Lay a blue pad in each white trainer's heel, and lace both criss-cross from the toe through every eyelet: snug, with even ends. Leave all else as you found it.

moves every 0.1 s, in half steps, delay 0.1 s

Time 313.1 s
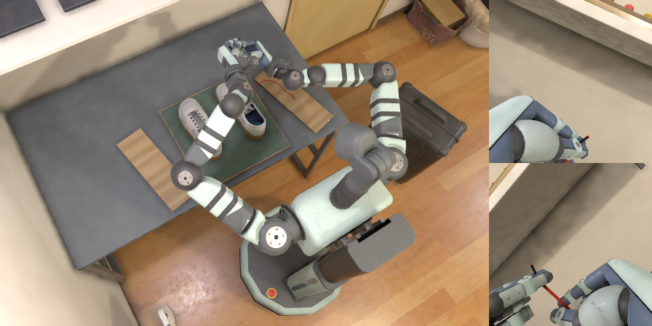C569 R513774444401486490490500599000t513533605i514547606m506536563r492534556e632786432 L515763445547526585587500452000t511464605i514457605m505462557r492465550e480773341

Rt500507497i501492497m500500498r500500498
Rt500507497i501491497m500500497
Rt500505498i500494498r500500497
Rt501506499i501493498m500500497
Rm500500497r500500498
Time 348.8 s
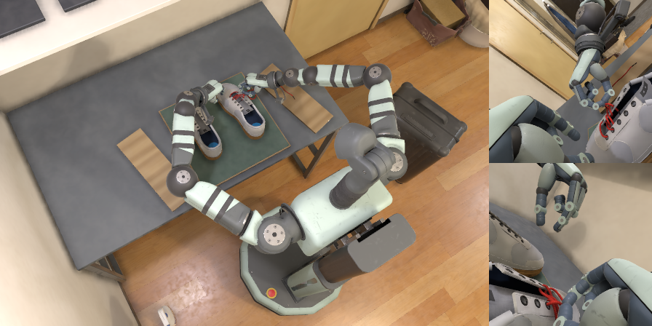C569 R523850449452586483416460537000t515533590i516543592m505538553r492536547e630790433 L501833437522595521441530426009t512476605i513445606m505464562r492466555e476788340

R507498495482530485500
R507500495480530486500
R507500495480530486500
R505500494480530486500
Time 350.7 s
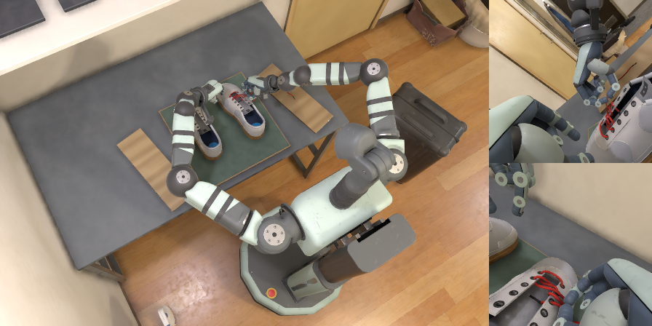C569 R526850447462588473442500581000t515531590i515548591m505537557r492535551e624780431 L501833437522595522441530426009t512476605i513445606m505464562r492466555e476788340

Rr500500502
hold
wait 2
R506486502
R509474505503500497500
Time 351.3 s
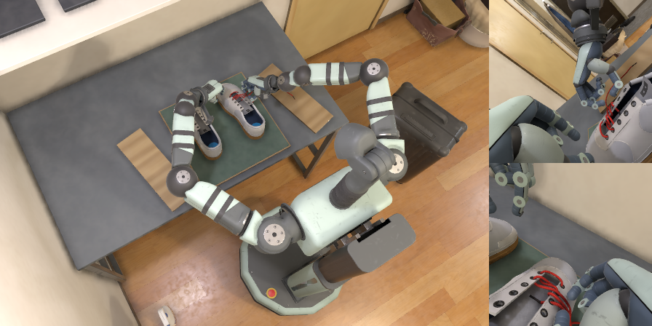C569 R526850447462588473442500581007t515525591i515554592m505536562r492534555e624780431 L501833437522595522441530426009t512476605i513445606m505464562r492466555e476788340

R501464498509500489500
R490462487515500482500
R480462481522500477500
R474466478526502472500e426458467
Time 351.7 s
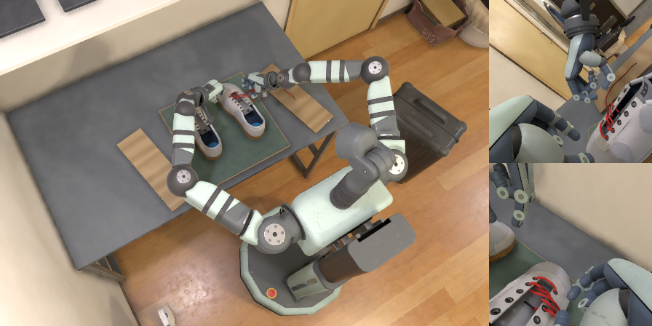C569 R526844447468592478442500581007t515525591i515554592m505536562r492534555e621774429 L501833437521595521440530426009t512476605i513445606m505464562r492466555e476788340

R471470476527502470500
R474472476526500472500
R481476482519500480500
R490484487511500486500
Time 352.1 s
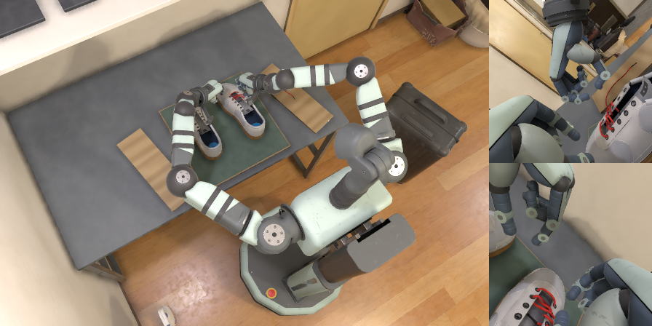C569 R521839444485599493442497581007t515525591i515554592m505536562r492534555e605765421 L501833437522595522441530426009t512476605i513445606m505464562r492466555e476788340

R498492493505500494500
R501496498503500497500
hold
hold
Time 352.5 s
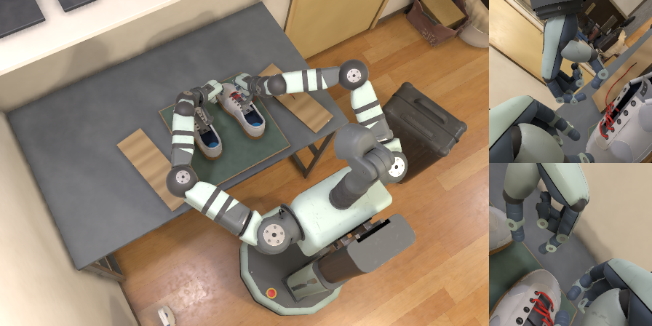C569 R519837442494600501442496581007t515525591i515554592m505536562r492534555e600763417 L501833437522595522441530426009t512476605i513445606m505464562r492466555e476788340

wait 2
Rt500499501i499501502
Rt500494507i498508508
Rt500482513i497521513
Rt500472512i499530510
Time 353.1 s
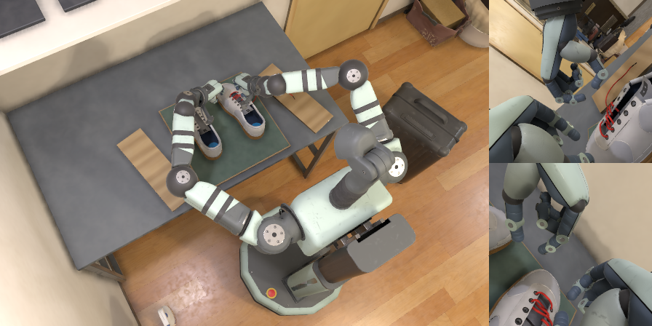C569 R519837442494600501442496581008t515525591i514554593m505536562r492534555e600763417 L501833437522595522441530426009t512476605i513445606m505464562r492466555e476788340

Rt499473506i500525503
Rt498482501i501514499
Rt498490499
Ri500503499
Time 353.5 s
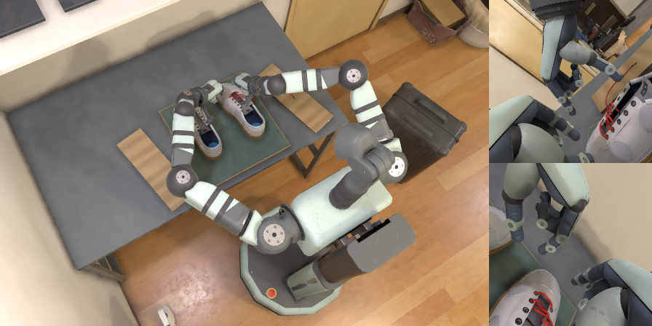C569 R519837442494600501442496581055t514494604i513586605m505536562r492534555e600763417 L501833437522595522441530426009t512476605i513445606m505464562r492466555e476788340

hold
R504500498t500507501i500497501
R504500498501500498500t500511501i500493501
R501502498504500495500t500513501i500490501
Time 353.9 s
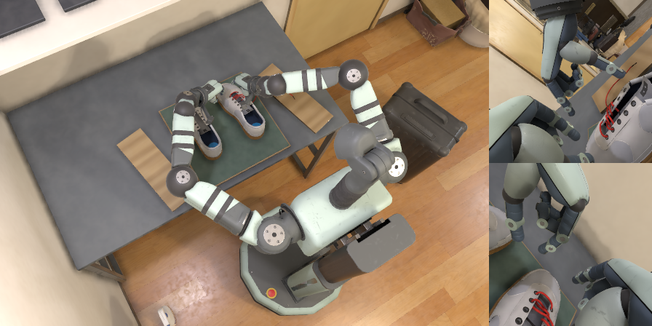C569 R519837442494600501442496581056t513493604i513587604m505536562r492534555e600763417 L501833437522595522441530426009t512476605i513445606m505464562r492466555e476788340

R500502497507500495500t500512500i500490500
R500504497509500492500t500511500i500490500
R501506498510500488500t500511500i500489500
R500508497513500485500t500511500i500489500
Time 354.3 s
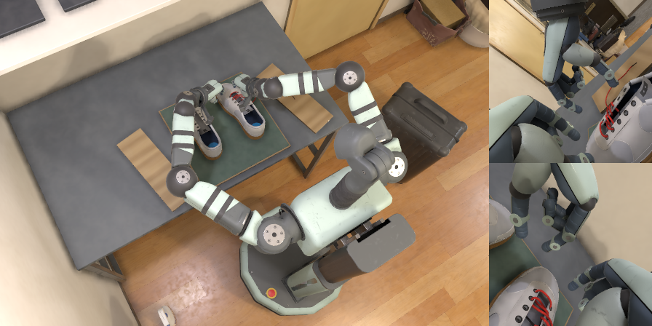C569 R519838442499600506441495581034t513508605i513574605m505536562r492534555e597763416 L501833437522595522441530426009t512476605i513445606m505464562r492466555e476788340

R501508496513500485500t500511500i500489500
R501510496514500486500t500508500i500489500
R501510498513500487500t500508500i500489500
R501510498510500488500t500509500i500489500
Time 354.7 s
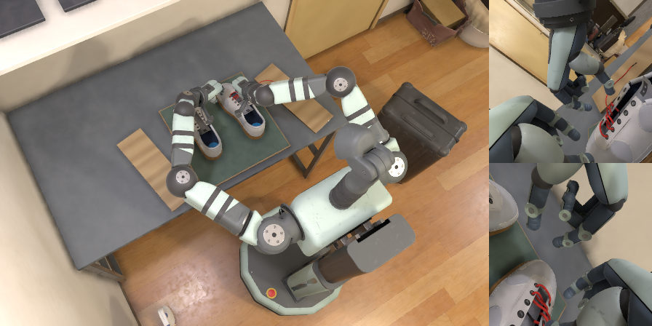C569 R519840442510598515441494580016t513520605i513560605m505536562r492534555e590763411 L501833437522595522441530426009t512476605i513445606m505464562r492466555e476788340

R501510498508500491500t500502499i500497499
R503510497t501507498i501493498m500500498r500500498
R504508498503502500500t500501500i500498500m500500501r500499500
R503506500t500502501m500500501r500500501
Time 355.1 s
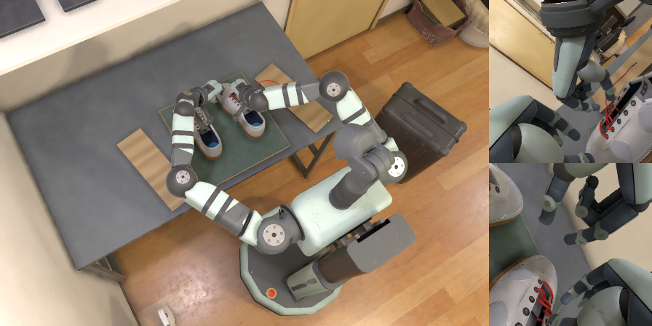C569 R519842442515597519440493580004t513527604i513551604m505536561r492534555e586764408 L501833437522595522441530426009t512476605i513445606m505464562r492466555e476788340

R503506500501500498500t500501501i500499501r500500501
R503506500t500503499i500498499
R503506500t500501500i500499500
R503504500t500503499i500498499
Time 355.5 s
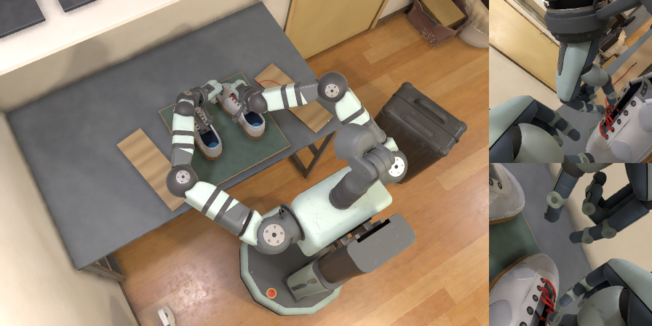C569 R519844442516597520441493580001t513529604i513550605m505536563r492534556e585765408 L501833437522595522441530426009t512476605i513445606m505464562r492466555e476788340

Rt500506499i501495499m500500498r500500498
Rt500508498i501493498m500500497
Rr500500497
Rt499496501i499504501m500500501r500500501
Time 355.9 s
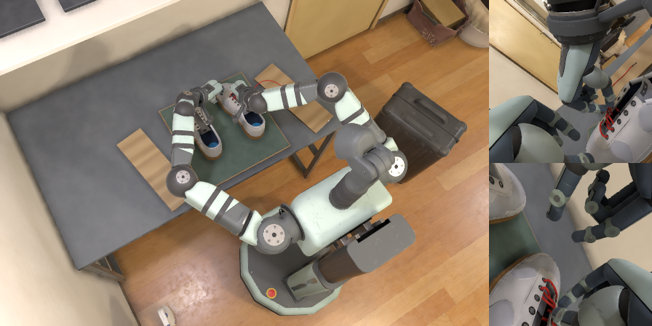C569 R519844442516597520441493580000t513533603i514546604m505536561r492534554e584766408 L501833437522595522441530426009t512476605i513445606m505464562r492466555e476788340

Rt500494502i499505502r500500502
hold
Rm500500501
Rt500499500
hold
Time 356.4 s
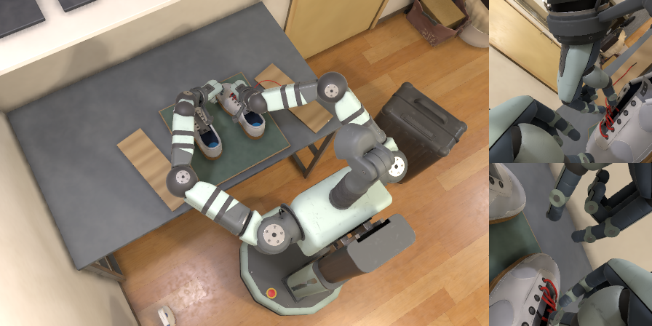C569 R519844442516597520441493580001t513529605i513550605m506536562r492534555e584766408 L501833437522595522441530426009t512476605i513445606m505464562r492466555e476788340

hold
R504502498503498497500
R504504495506498492500
R504508493510494485500
R502510488515492479500
R503514490516492477500
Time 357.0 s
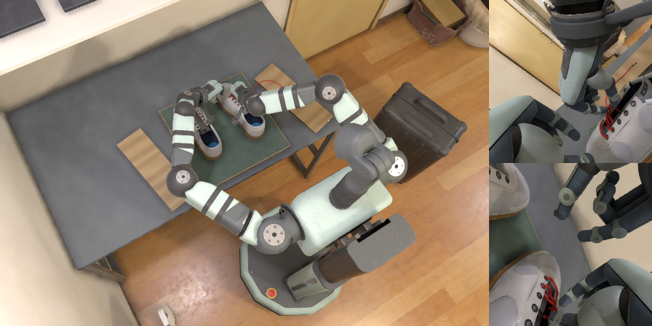C569 R520845441521595524439494579002t513529605i513550605m506536562r492534555e582766406 L501833437522595522441530426009t512476605i513445606m505464562r492466555e476788340

R504516493514494480500
R507518498507496488500
R506516502502498494500
R505514507
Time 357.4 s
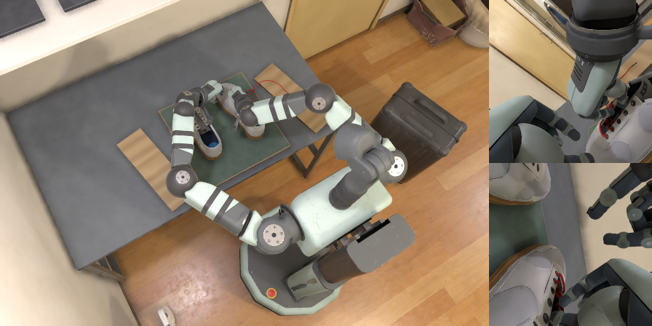C569 R520848440532589533434495575002t513529605i513550605m506536562r492534555e576769400 L501833437522595522441530426009t512476605i513445606m505464562r492466555e476788340

R501510508
R502508507
R506510505
R510512503
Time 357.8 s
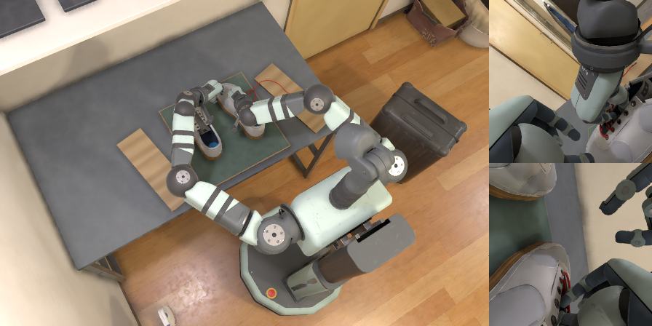C569 R520851442533588534434496575002t513529605i513550605m506536562r492534555e575771401 L501833437522595522441530426009t512476605i513445606m505464562r492466555e476788340

R509510502
R506506502
hold
hold
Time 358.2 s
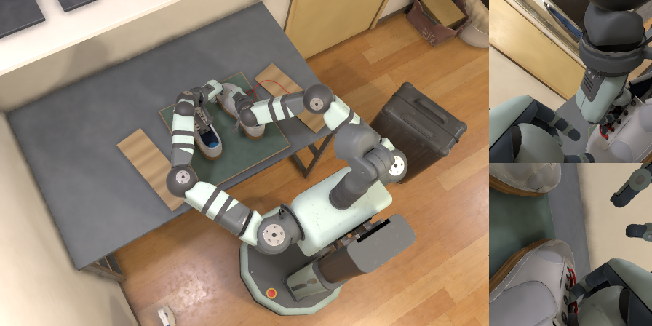C569 R521853443533588534434496575001t513529605i513550605m506536562r492534555e575772402 L501833437522595522441530426009t512476605i513445606m505464562r492466555e476788340

hold
Rt500504500i500497500
Rt500505500i501495500
R504500501t500505500
Rt500505500i501494500
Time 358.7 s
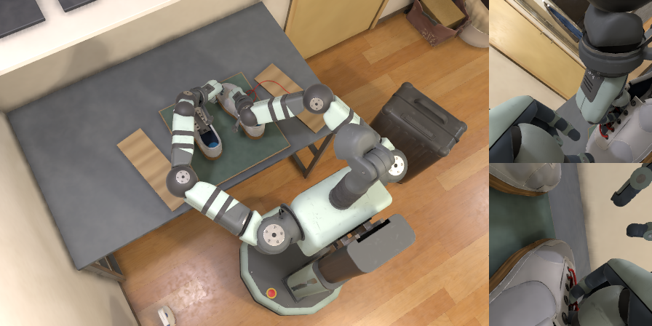C569 R521853443533588534434496575000t512531605i513548606m506536562r492534555e575772402 L501833437522595522441530426009t512476605i513445606m505464562r492466555e476788340

R504498498499500502500t500505500i500495499
R503496497495498506500t500505500i500495499
R503492497489498514500t500506500
R504490498482496522500t500506499i501495498
